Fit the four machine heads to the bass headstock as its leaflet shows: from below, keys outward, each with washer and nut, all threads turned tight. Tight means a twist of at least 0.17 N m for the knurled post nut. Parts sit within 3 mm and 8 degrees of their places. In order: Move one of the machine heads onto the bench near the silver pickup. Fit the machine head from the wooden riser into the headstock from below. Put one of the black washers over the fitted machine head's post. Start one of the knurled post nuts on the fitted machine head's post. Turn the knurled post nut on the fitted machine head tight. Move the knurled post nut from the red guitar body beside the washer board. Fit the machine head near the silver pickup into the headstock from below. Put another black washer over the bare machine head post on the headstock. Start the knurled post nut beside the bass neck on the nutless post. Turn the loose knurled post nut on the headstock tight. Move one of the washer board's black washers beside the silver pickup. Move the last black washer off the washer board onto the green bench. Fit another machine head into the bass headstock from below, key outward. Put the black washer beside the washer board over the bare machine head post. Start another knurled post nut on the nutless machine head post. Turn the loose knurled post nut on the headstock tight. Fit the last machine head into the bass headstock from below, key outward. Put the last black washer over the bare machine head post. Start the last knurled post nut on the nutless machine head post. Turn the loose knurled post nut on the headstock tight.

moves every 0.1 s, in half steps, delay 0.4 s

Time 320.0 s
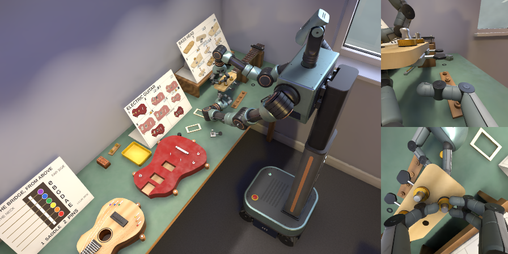C548 R525839648501600500401501487017t500482629i512516630m488515631e592801610 L545854633569505573572509431056t500472606i512397629m488400631e551811539

R503496497500384500500
R503496499500384500500
R501498498500384500500
R501496498500414500500
R503496497500460500500
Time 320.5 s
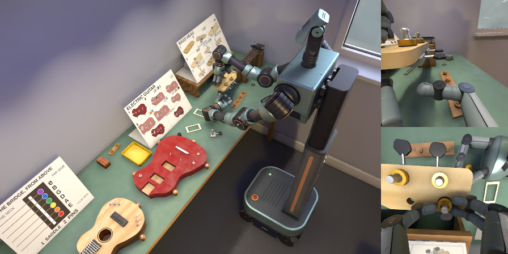C548 R525839648501600500457500410025t500478629i512520630m488520631e592801610 L545854633569505573572509431056t500472606i512397629m488400631e551811539

hold
hold
R501498498500500500500t500502500i500499500m500499500
R501498498500496500500t500507500i500495500m500495500
R503498499500494500500t500506500
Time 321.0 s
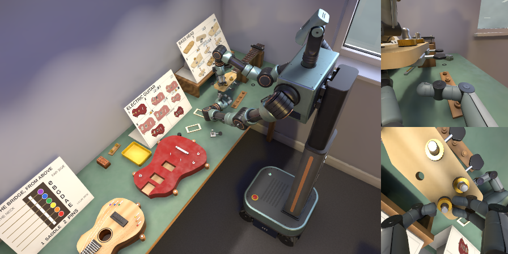C548 R525839648501600500527500404026t500478629i512521631m488521631e592801610 L545854633569505573572509431056t500472606i512397629m488400631e551811539

R503498499500496500500i500495500m500495500
R503498497500504500500t500498500i500500499m500499500
R503500497500540500500t500504497i500496498m500496497
R503500497500576500500t500511493i500492495m500491494
R503498497502594501500t500515491i500488494m500488494
R503498497502600501500m500489494
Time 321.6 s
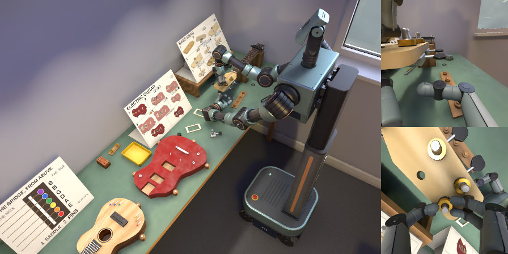C548 R525839648501600500530500405017t500482630i512516631m488516631e592801610 L545854633569505573572509431056t500472606i512397629m488400631e551811539

R503498497502600501500t500515492i500487494m500488494
R503498499500600500500t500514492i500488494
R503498499500598500500m500488494
R503498499502602501500t500513493i500488495m500489495
R503498499502598501500i500489495
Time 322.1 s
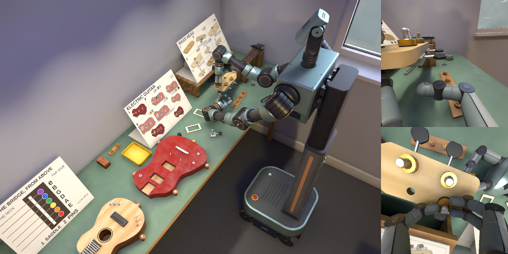C548 R525839648501600500468500405016t500483629i512515630m488515630e592801610 L545854633568505573572509431056t500472606i512397629m488400631e551811539

R501498498502594501500t500512493m500490495
R503498499500560500500
Rt500511494i500490495m500491495
hold
Rt500510494
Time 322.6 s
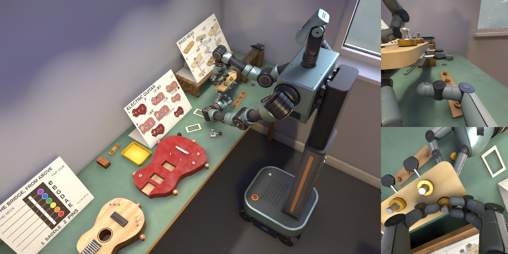C548 R525839648501600500405501468015t500483629i512515630m488515631e592801610 L545854633569505573572509431056t500472606i512397629m488400631e551811539

Rt500508496i500493497m500493497
Rt500503499i500497499m500498499
R503496499500492500500t500499500i500501500m500501500
R501498498500454500500t500498500i500502500m500502500
R501498498500412500500t500496500i500503500m500504500
R501498496500388500500t500496500i500504500m500504500
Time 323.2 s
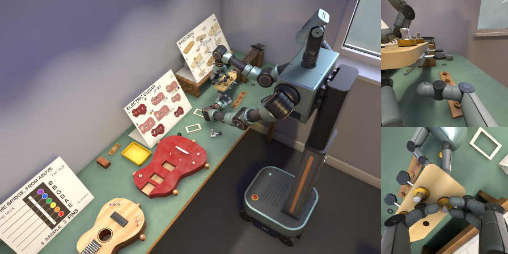C548 R525839648501600500400501493015t500483629i512515630m488515631e592801610 L545854633569505573572509431056t500472606i512397629m488400631e551811539

R501498496500386500500
R503498497500382500500m500503500
R503496497500384500500m500502500
R503496499500384500500i500501500
R503496499500382500500
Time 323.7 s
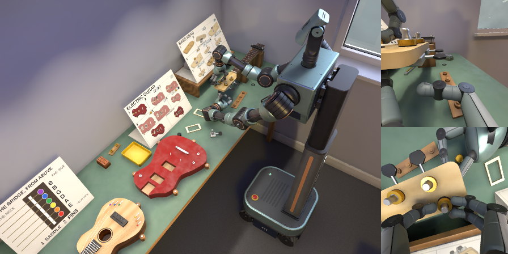C548 R525839648501600500424501435024t500478629i512519630m488519631e592801610 L545854633569505573572509431056t500472606i512397629m488400631e551811539

R503496499500414500500
R503498497500458500500
hold
hold
R501496498t500502500i500499500m500499500
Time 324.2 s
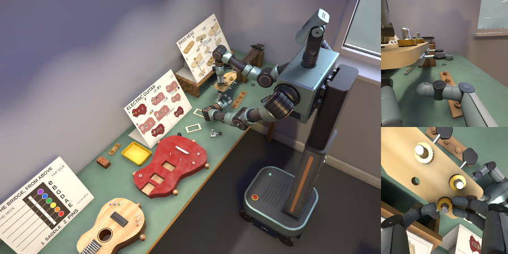C548 R525839648500600500518500402027t500477629i512521630m488521631e592801610 L545854633569505573572509431056t500472606i512397629m488400631e551811539

R501496498500496500500t500506500i500495500m500495500
R503496499500494500500
R503498497500496500500i500495500m500495500
R503498497500504500500t500498500i500495500m500495500
R503500497500540500500t500504497i500497498m500495497
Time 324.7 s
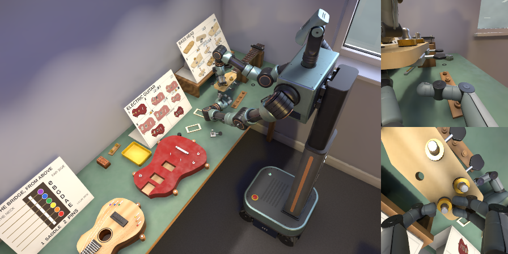C548 R525839648501600500528500404025t500478629i512520630m488521631e592801610 L545854633569505573572509431056t500472606i512397629m488400631e551811539

R503500497500576500500t500511494i500493496m500492495
R503498499500594500500t500515491i500491494m500489493
R503498499502600501500
R503498499502600501500t500515492i500489495m500487494
R503498499502600501500t500514493
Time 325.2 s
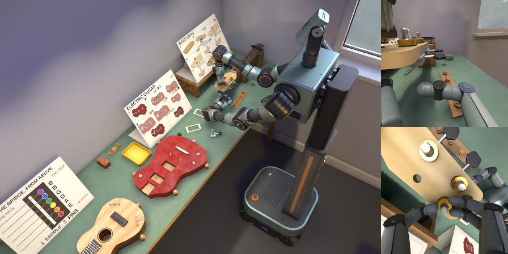C548 R525839648501600500512500401016t500482629i512514630m488515631e592801610 L545854633568505573572509431056t500472606i512397629m488400631e551811539

R503498499500598500500t500513493m500488494
R501498498500598500500t500512493i500490495
R501498498500600500500t500511493m500489494
R501498498502592501500t500511494i500491496
R503498499502560501500t500510494m500490495
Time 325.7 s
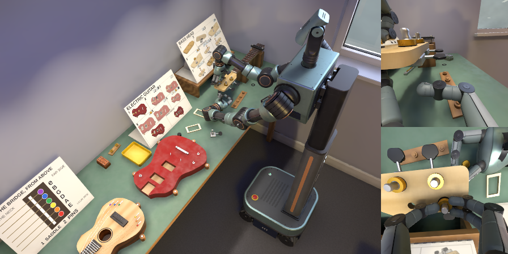C548 R525839648501600500429501429015t500483629i512515630m488516631e592801610 L545854633569505573572509431057t500472606i512397629m488400631e551811539

Ri500492496
R503498499500504500500t500510495
hold
hold
Rt500507496i500494497m500493496
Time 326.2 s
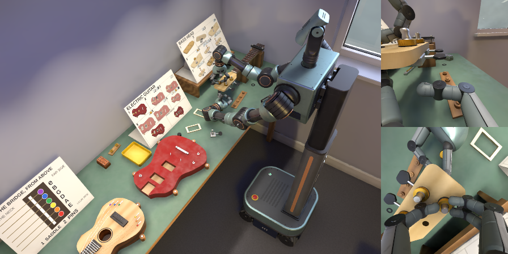C548 R525839648500600500400500493015t500483629i512515630m488516631e592801610 L545854633569505573572509431057t500472606i512397629m488400631e551811539

R503496499500492500500t500502499i500498499m500497499
R503498499500454500500t500499500i500501500m500501500
R501498498500410500500t500498500i500502500m500502500
R501498498500390500500t500497500i500503500m500504500
R501498498500384500500t500496500i500504500m500505500
R503496499500382500500
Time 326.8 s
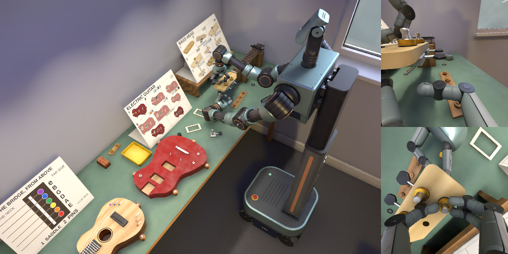C548 R525839648500600500400500491016t500483629i512515630m488516631e593801610 L545854633569505573572509431057t500472606i512397629m488400631e551811539

R503496497500384500500i500503500
R503496497500384500500
R503498497500386500500
R501496496500414500500
R501498496500456500500
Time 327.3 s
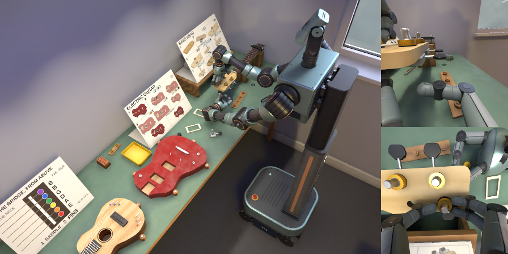C548 R525839648501600500448500414025t500478629i512519630m488521631e592801610 L545854633569505573572509431056t500472606i512397629m488400631e551811539

hold
R503498499
Rt500502500i500499500m500498499
R503496499500498500500t500506500i500495500m500494499
R503496499500494500500
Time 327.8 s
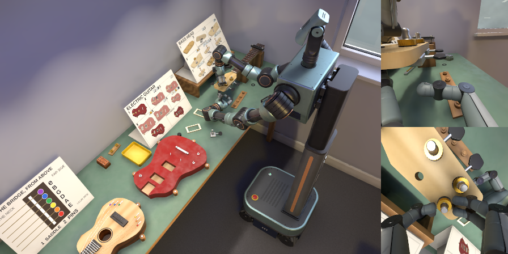C548 R525839648501600500527500404027t500477629i512521631m488521631e592801610 L545854633569505573572509431056t500472606i512397629m488400631e551811539

R503498499500494500500i500495500m500495500
Rt500498500i500498500m500498500
R503500497500524500500t500504497i500496498m500496498
R503500497500564500500t500511493i500492495m500491495
R503498497502590501500t500515491i500489493m500489493
R503498499502598501500t500510495i500492496m500492496
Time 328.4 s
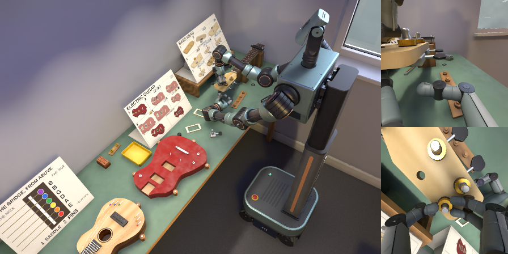C548 R525839648501600500530500405017t500482630i512516631m488517631e592801610 L545854633569505573572509431056t500472606i512397629m488400631e551811539

R503498497500600500500m500491496
R503498499500602500500
R501498498500598500500t500509496i500492497
R503498499502598501500
R503498499502600501500t500510495i500492496
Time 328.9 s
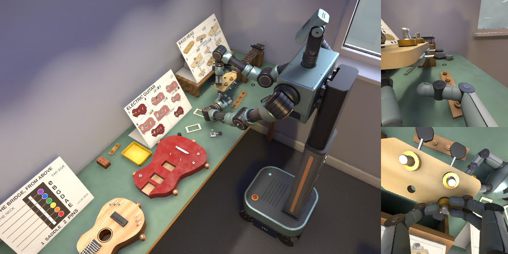C548 R525839648501600500475500403016t500483628i512515630m488516630e592801610 L545854633569505573572509431056t500472606i512397629m488400631e551811539

R503498499502600501500t500511494i500491495m500490495
R503498499500572500500t500512494i500490495m500489495
R503498499500536500500t500511494
Rt500509495i500492496m500491495
Rt500508496i500493497m500492496
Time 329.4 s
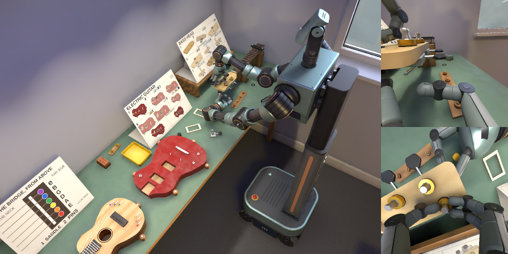C548 R525839648501600500408501461015t500483629i512515630m488515630e592801610 L545854633569505573572509431057t500472606i512397629m488400631e551811539

hold
Rt500504498i500497498m500496498
Rt500499500i500500499m500500501
R503498499500470500500t500498500i500502500m500502500
R503498499500426500500t500497500i500503500m500503500
R501498498500396500500t500496500i500504500m500505500
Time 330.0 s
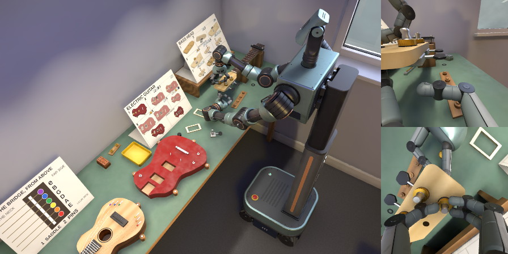C548 R525839648501600500400501493015t500483629i512515630m488515631e592801610 L545854633569505573572509431057t500472606i512397629m488400631e551811539

R501498496500384500500
R501496496500384500500i500503500
R503496497500386500500
R503496499500384500500
R503496499500382500500
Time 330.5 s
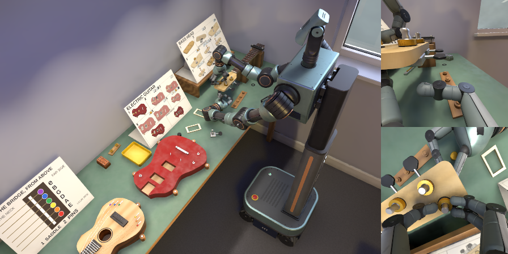C548 R525839648501600500413501450022t500479629i512518630m488518631e592801610 L545854633569505573572509431057t500472606i512397629m488400631e551811539

R503496499500398500500
R503496497500440500500
hold
R501498496500498500500
hold
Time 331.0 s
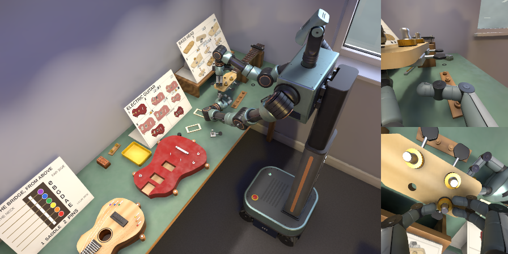C548 R525839648500600500501500400026t500478629i512521630m488521631e592801610 L545854633569505573572509431057t500472606i512397629m488400631e551811539

hold
R503498499500496500500t500506500i500495500m500495499
R503498499500492500500
Rt500505501m500495500
R503498497500506500500t500498500i500495500m500495500
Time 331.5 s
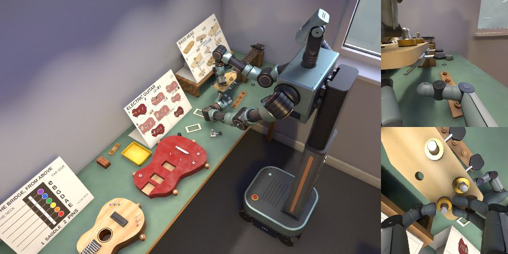C548 R525839648500600500527500404026t500478629i512521630m488521631e592801610 L545854633569505573572509431057t500472606i512397629m488400631e551811539

R503500497500540500500t500504497i500496498m500496498
R503500497500576500500t500510494i500493496m500492495
R503498499500594500500t500511494
R503498499502598501500t500511495i500493497m500491496
R503498499502602501500t500511495
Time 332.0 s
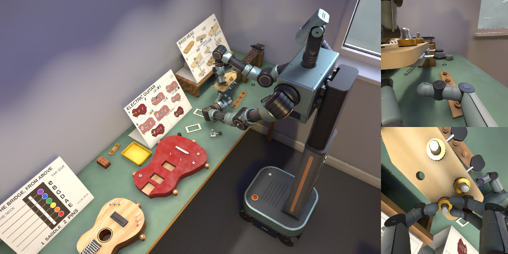C548 R525839648501600500525500403018t500481630i512515630m488516631e592801610 L545854633568505573572509431057t500472606i512397629m488400631e551811539

R501498498500600500500t500511494i500492496m500489495
R501498498500598500500t500512494i500491496
R501498498502598501500t500512493i500490495m500488494
R501498498502600501500t500513493
R501498498500594500500t500512493
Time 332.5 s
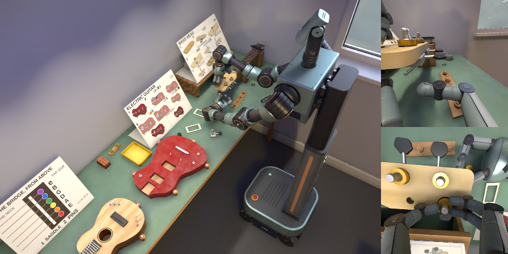C548 R525839648500600500443500418016t500483629i512515630m488516631e593802610 L545854633569505573572509431057t500472606i512397629m488400631e551811539

R503498499500558500500i500491496
hold
hold
hold
Rt500506497i500496498m500494497
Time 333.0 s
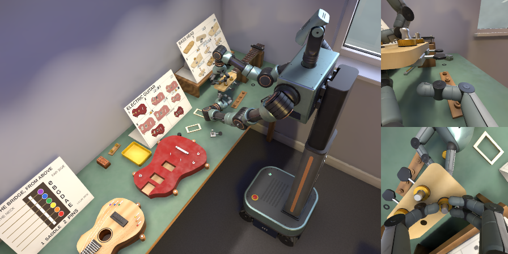C548 R525839648501600500401501489016t500483629i512515630m488516631e592801610 L545854633569505573572509431057t500472606i512397628m488400631e551811539

R503496499500494500500t500499500i500499500m500499500
R503498499500454500500t500498500i500501500m500502500
R503498499500410500500t500497500i500503500m500503500
R503498499500388500500t500496500i500504500m500505500
R501498498500386500500i500504500
R501498498500384500500i500503500
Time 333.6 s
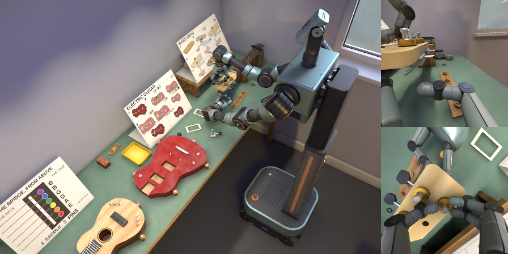C548 R525839648501600500401501488017t500482629i512515631m488516631e592801610 L545854633569505573572509431057t500472606i512397628m488400631e551811539

R503496497500386500500
R503496497500384500500
R503496497500384500500i500501500
R501496496500414500500t500501500
R501498496500460500500
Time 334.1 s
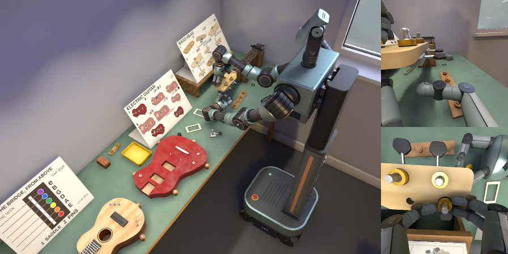C548 R525839648501600500458500409026t500477629i512520631m488521631e592801610 L545854633569505573572509431057t500472606i512397628m488400631e551811539

R503498499
R503496499500500500500
Ri500499500m500499500
R503498497500498500500t500505501i500495500m500494500
R503498497500494500500
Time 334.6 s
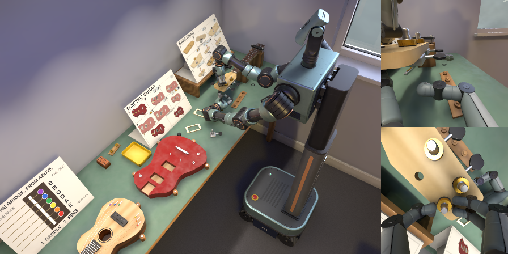C548 R525839648500600500527500404026t500478629i512521631m488521631e592801610 L545854633569505573572509431057t500472606i512397628m488400631e551811539

R503498499500494500500t500504500i500495500m500494500
Rt500499500i500498500m500498500
R501500496500524500500t500505496i500496498m500495497
R501500496500564500500t500510494i500493496m500491495
R503498497500590500500t500506497i500496498m500494497
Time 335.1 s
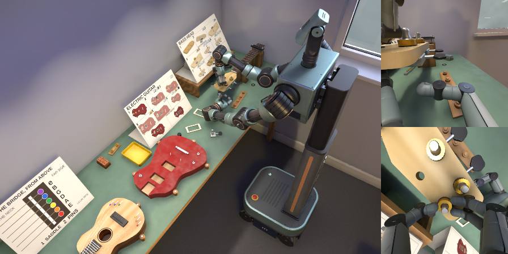C548 R525839648501600500530500405019t500481630i512517631m488517631e592801610 L545854633569505573572509431057t500472606i512397628m488400631e551811539

R503498499502596501500t500507496i500495497m500493496
R503498499502600501500t500508496i500494497m500492496
R503498499502602501500
R503498499500600500500t500509495m500491495
R501498498500598500500
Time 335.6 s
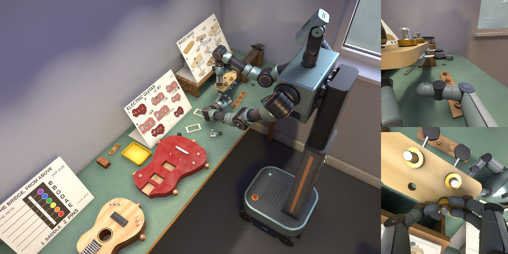C548 R525839648501600500484500401016t500482629i512515630m488516631e592801610 L545854633568505573572509431057t500472606i512397629m488400631e551811539

R503498499500598500500i500493496
R503498499502600501500
R503498499502574501500t500510495m500490495
R503498499500536500500t500510494i500492496
Rt500511494m500489494
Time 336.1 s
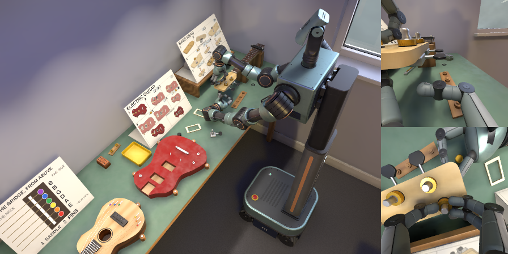C548 R525839648501600500412501452016t500482629i512515630m488516631e592801610 L545854633569505573572509431057t500472606i512397628m488400631e551811539

Rt500513494i500490496m500487494
Rt500512494m500488494
Rt500506497i500495498m500494497
R503496499t500500499i500500499m500500499
R503496499500470500500t500498500i500502500m500502500
R503498499500426500500t500497500i500503500m500503500
R501498498500394500500t500496500i500504500m500504500
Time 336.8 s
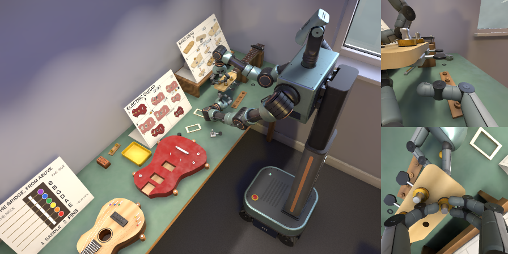C548 R525839648501600500400501493016t500482629i512515630m488516631e592801610 L545854633569505573572509431057t500472606i512397628m488400631e551811539

R501498498500386500500
R501496496499386502500t500499500i500502500
R503496497499386502500i500502500
R503498497500384500500
R503498499500384500500
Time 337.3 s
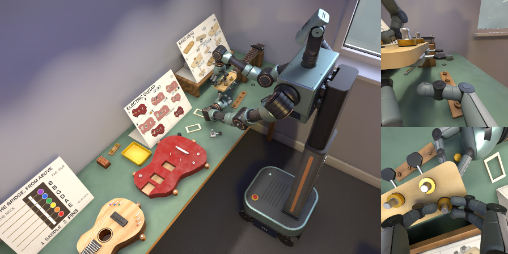C548 R525839648501600500419501441023t500478629i512518630m488519631e592801610 L545854633569505573572509431057t500472606i512397628m488400631e551811539

R503496499500396500500
R503496499500440500500
hold
R503498497500498500500
hold
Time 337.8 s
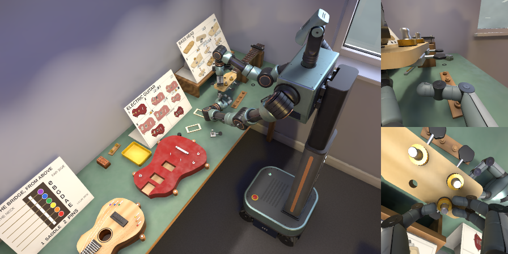C548 R525839648500600500511500401026t500478629i512521630m488521631e593801610 L545854633569505573572509431057t500472606i512397628m488400631e551811539

R503496497500498500500t500506500i500495500m500495499
R501496498502496501500
R501498498502494501500i500495500m500495500
R501500496500496500500t500498500i500495500m500495500
R504500495500510500500t500502498i500497499m500497499
R503500497500548500500t500510494i500493496m500494496
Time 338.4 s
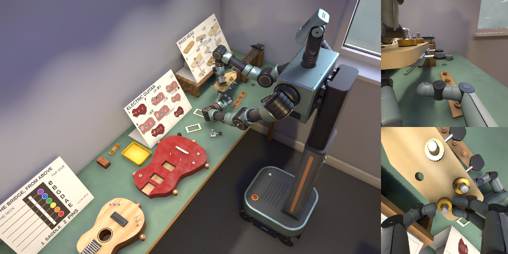C548 R526839648501600500528499404023t500479629i512520630m488520631e593801610 L545854633569505573572509431057t500472606i512397628m488400631e551811539

R503500499500582500500t500516491i500490494m500490494
R501498498500596500500
R501498498500598500500t500515492i500488494m500487494
R501498498502600501500m500488494
R501498498502600501500t500514492i500489494
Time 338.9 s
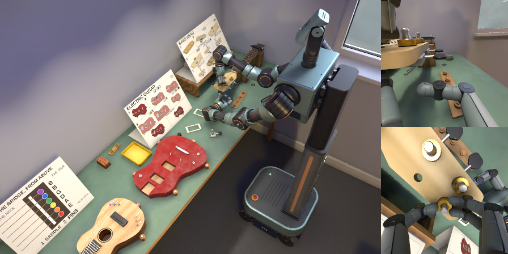C548 R525839648500600500516500401017t500481629i512515630m488515630e593801610 L545854633569505573572509431057t500472606i512397628m488400631e551811539

R501500498500602500500t500513493
R501500498500598500500i500490495m500489494
R501500498500600500500t500512493
R501500498502586501500
R503500499502550501500
